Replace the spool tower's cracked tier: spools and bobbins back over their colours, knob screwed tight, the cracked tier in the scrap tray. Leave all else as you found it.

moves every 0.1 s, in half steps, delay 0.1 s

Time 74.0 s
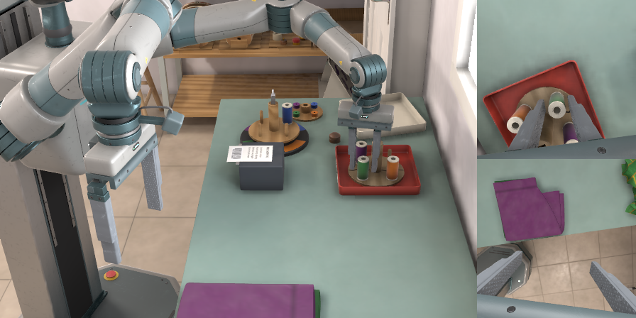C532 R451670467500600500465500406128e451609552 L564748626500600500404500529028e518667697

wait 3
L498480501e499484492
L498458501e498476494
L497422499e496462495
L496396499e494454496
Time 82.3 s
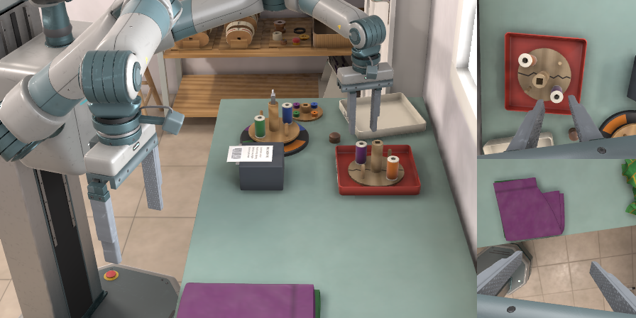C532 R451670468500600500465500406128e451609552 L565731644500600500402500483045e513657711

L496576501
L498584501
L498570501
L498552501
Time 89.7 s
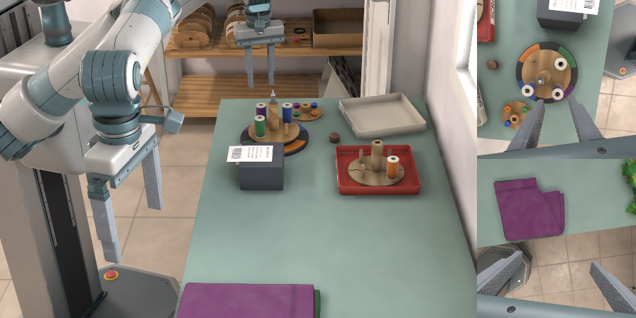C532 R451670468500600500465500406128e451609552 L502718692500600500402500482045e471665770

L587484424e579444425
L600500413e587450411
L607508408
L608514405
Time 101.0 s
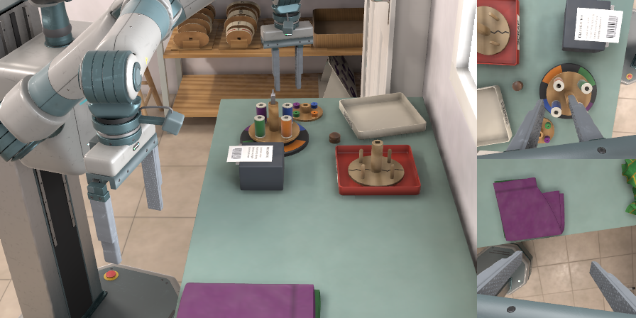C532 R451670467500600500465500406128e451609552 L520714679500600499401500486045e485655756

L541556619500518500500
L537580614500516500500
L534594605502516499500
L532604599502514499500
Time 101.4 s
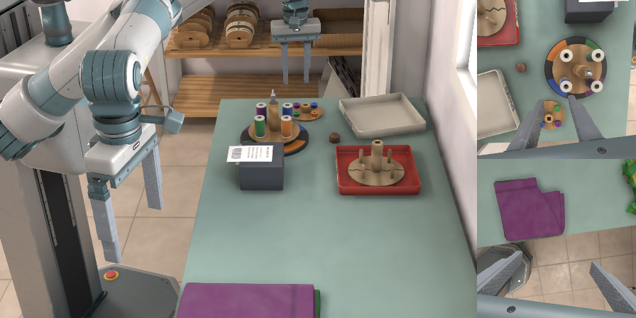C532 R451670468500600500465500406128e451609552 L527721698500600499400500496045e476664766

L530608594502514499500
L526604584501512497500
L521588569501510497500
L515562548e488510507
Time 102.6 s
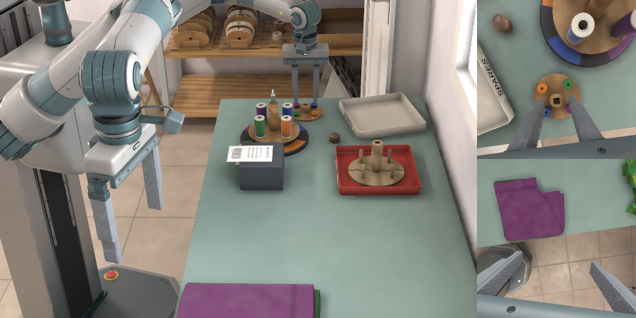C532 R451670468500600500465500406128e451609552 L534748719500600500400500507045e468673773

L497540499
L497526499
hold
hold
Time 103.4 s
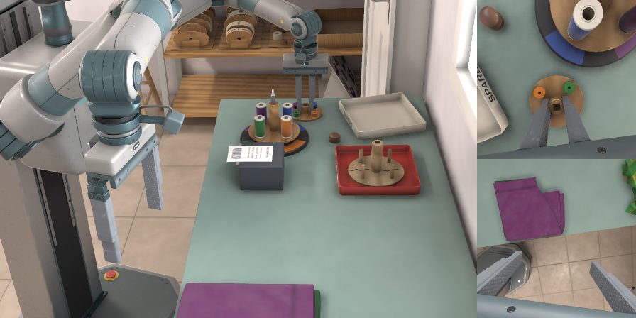C532 R451670468500600500465500406128e451609552 L534755720500600500400500508024e468675772

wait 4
L499496498
hold
hold
L498476501
L497454499
L491422488
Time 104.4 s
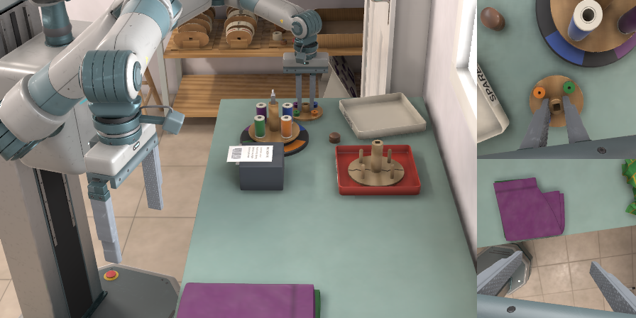C532 R451670468500600500465500406128e451609552 L534754719500600500400500508024e469674772

L480400475
L470380460
L462372448
L457370439e520464484
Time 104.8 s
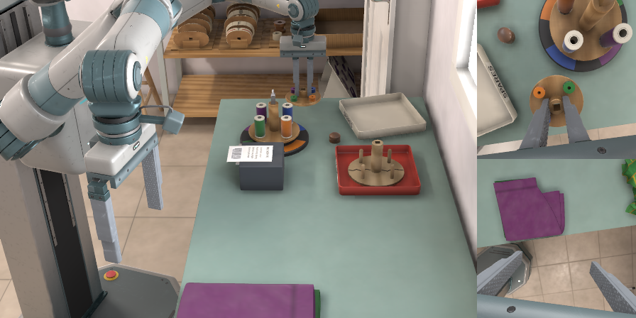C532 R451670468500600500465500406128e451609552 L531738715500600500400500508024e468673773

L452374432500498500500e523456481
L447382424e529450475
L439396414e535448468
L430424400e541450462
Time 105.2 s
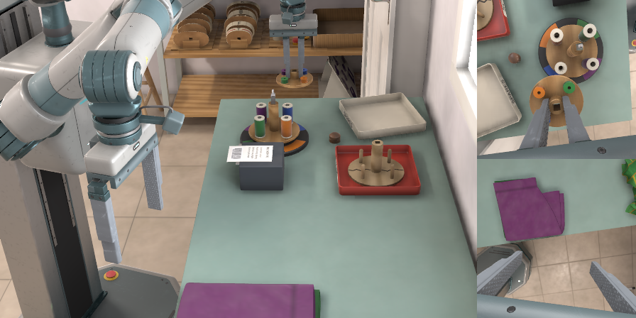C532 R451670468500600500465500406128e451609552 L524718704501600500400501508024e471666770

L424452391e543448459
L429478398e543460459
L440494416499498503500e538470463
L459500447e525480474
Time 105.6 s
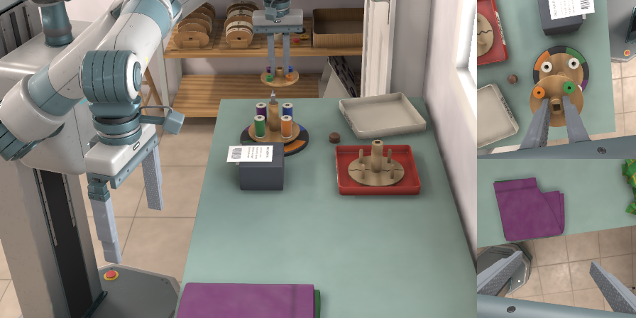C532 R451670468500600500465500406128e451609552 L513710688501600501400501507024e477658765

Le514488484
hold
hold
hold
hold
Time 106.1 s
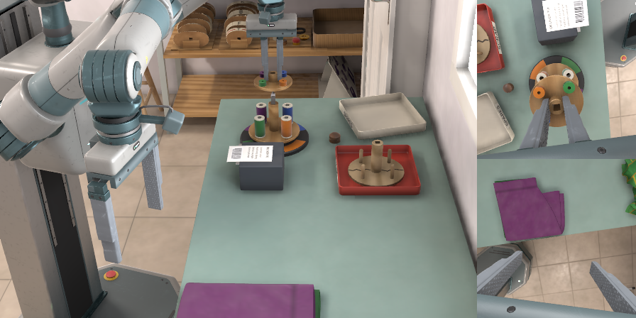C532 R451670468500600500465500406128e451609552 L510711683500600500400500507024e480656762

hold
L497498499
L497500499
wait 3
L496514499500502500500
L496530499
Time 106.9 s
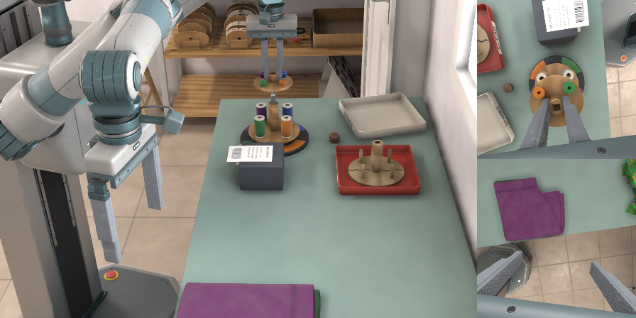C532 R451670468500600500465500406128e451609552 L510711683500600500400500507024e480656762

L496544499502504499500
L497546499
L497548499
L497546499499500498500
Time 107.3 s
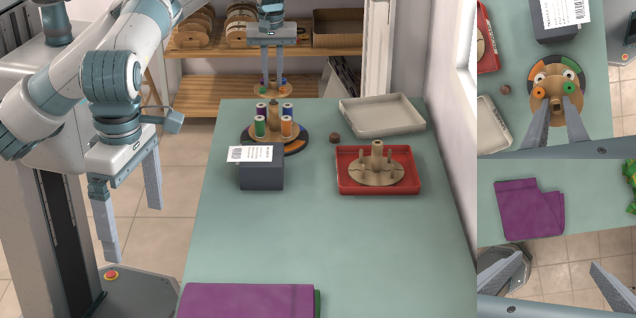C532 R451670468500600500465500406128e451609552 L509716683500600500400500508024e480658762

L497542499
L497534499
L497522499
hold
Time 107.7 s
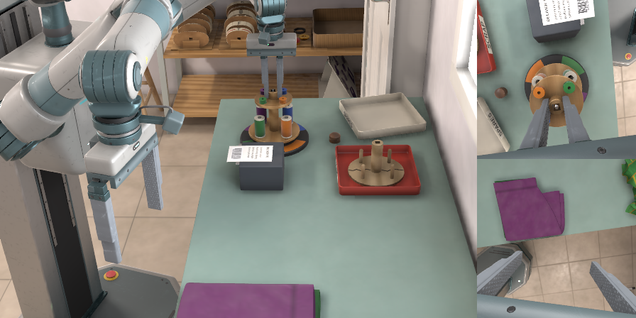C532 R451670468500600500465500406128e451609552 L509725683500600500400500508024e480661763

hold
hold
L497500499500500500522
hold
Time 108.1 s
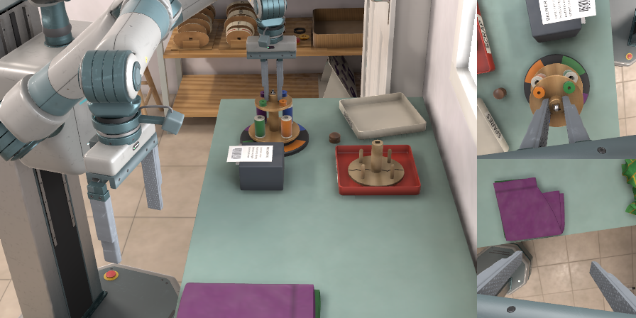C532 R451670468500600500465500406128e451609552 L509726683500600500400500508024e480662763

hold
hold
L497484499
L497462499
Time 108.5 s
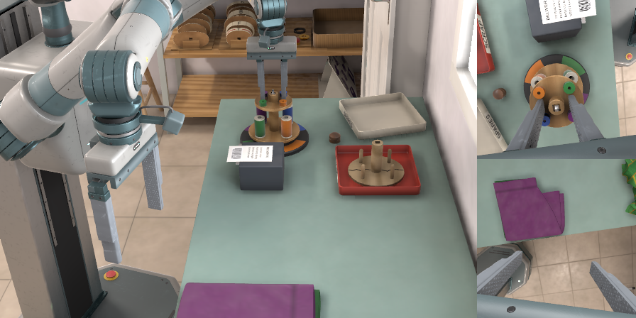C532 R451670468500600500465500406128e451609552 L509726683500600500400500508046e480662763

L506438498500496500500
L518424496500490500500
L538432493500480500504e515462477
L564456490500468500500e525468470
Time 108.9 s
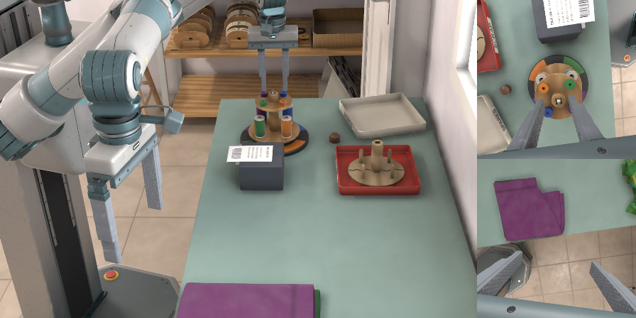C532 R451670468500600500465500406128e451609552 L511717683500600500400500505046e480660762

L585484488500460500500e534474460
L595508487500454500500
L599530485502452499500
L599552485501452497500
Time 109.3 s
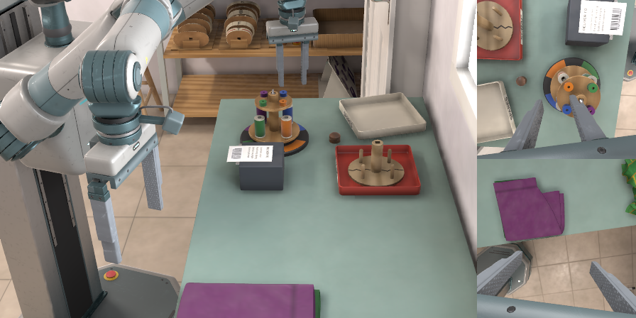C532 R451670468500600500465500406128e451609552 L525715681499600500401499483050e485655757

L595578487501454497500
L585598488499458498500
L577612489499462498500e540530462
L569620492499466498500e538534463
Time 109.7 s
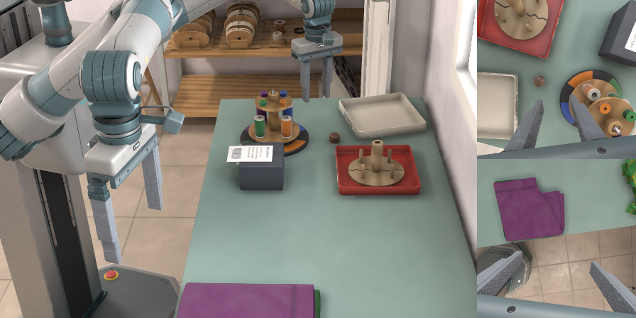C532 R451670468500600500465500406128e451609552 L540727679499600500409499459050e492657750

L561612491501470497500
L549596493501476497500
L532568495501484497500
L516538498
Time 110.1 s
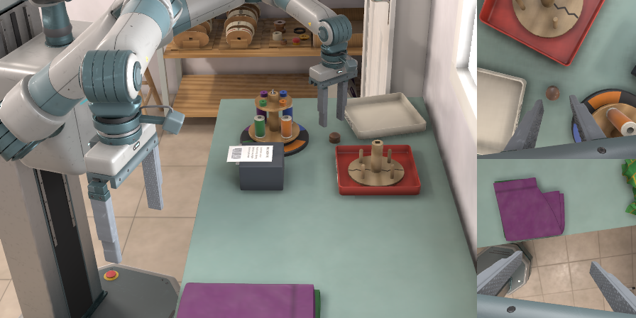C532 R451670468500600500465500406128e451609552 L550745678499600501417499444050e498662744

L506514498
hold
L497498499499500498500
L497498499
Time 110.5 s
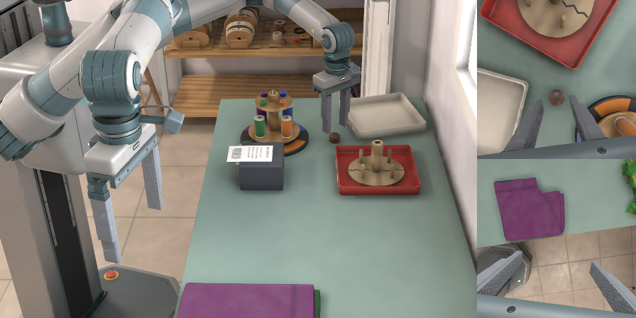C532 R451670468500600500465500406128e451609552 L552748678500600501418500442050e499664743

L497500499
L499514498
L499530498
L497540499
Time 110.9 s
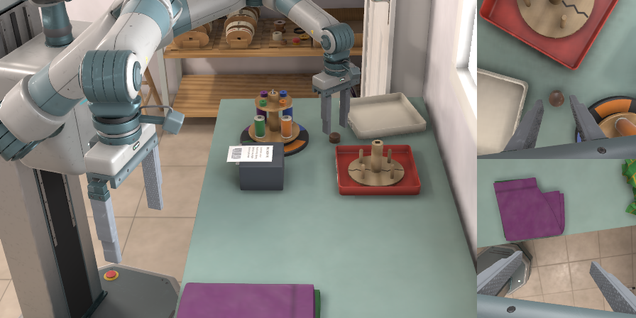C532 R451670468500600500465500406128e451609552 L552749678500600500418500442050e499665743

L497542499
L497536499
L497528499
L497518499
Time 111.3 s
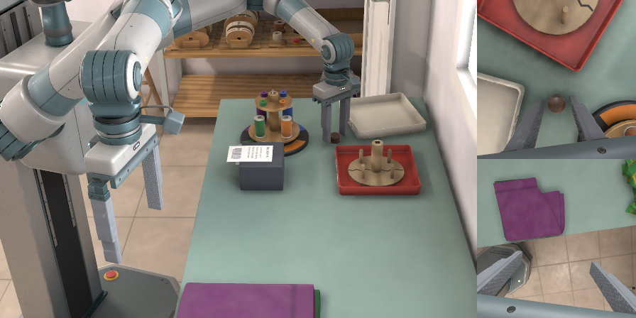C532 R451670468500600500465500406128e451609552 L552756678500600500418500442050e500667742

hold
L497500499
L497498499499500498460
L497496499499500498460
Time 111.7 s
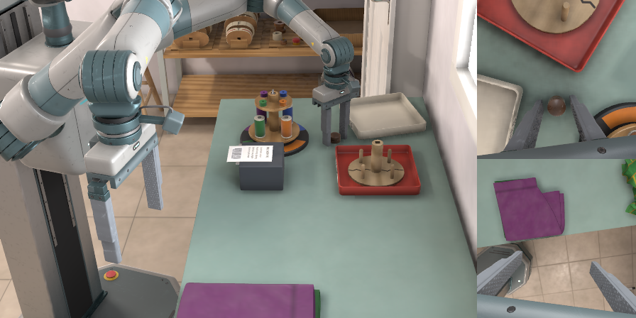C532 R451670468500600500465500406128e451609552 L552758678500600500418500442050e500669742

L497496499500500500461
hold
hold
hold
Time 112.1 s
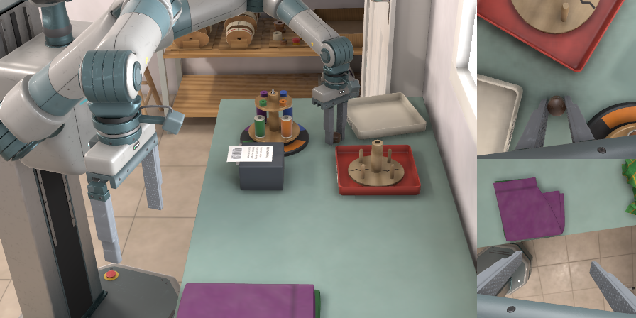C532 R451670468500600500465500406128e451609552 L552758678500600500418500442031e500669742

L498480501
L496458499499498498500e496478501
L487426500499494498500
L475402503500488500500
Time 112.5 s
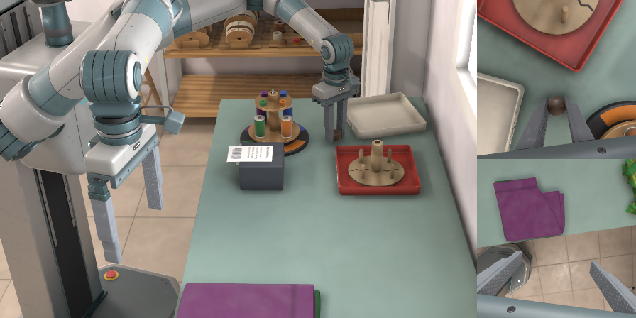C532 R451670468500600500465500406128e451609552 L551755678500600500419500442031e500668742

L459384504500482500500
L447376506501478502500
L439372507501474502500
L435374509501472502500e469456526
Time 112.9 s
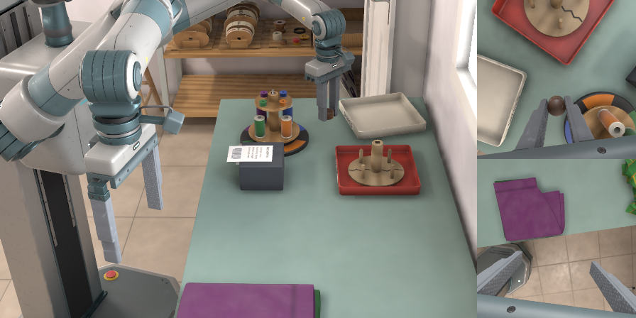C532 R451670468500600500465500406128e451609552 L545737678501600500425500434031e496661747

L424380508501466502500e467460527
L412394510501460502500e464464530
L400418513501456502500e461476533
L397444514501452502500
